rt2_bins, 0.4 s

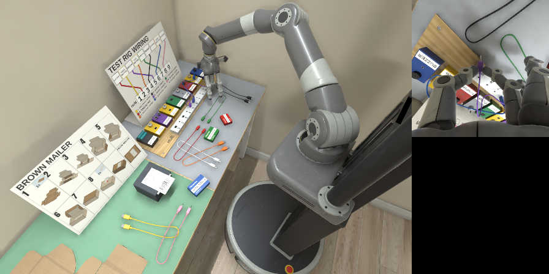R 704 -191 863, -1 0 -100, -86 52 0, 7, tips 0 -16 176, 30 100 174, 0 14 178, -30 100 174. Base. Camera 64 595 1777, 37 -44 -82, -76 -65 0

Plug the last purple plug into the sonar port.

0 128 128 121 127 129 129 255 128 128 128 128 128 128 128 128 128 128 128 128 128 128 128
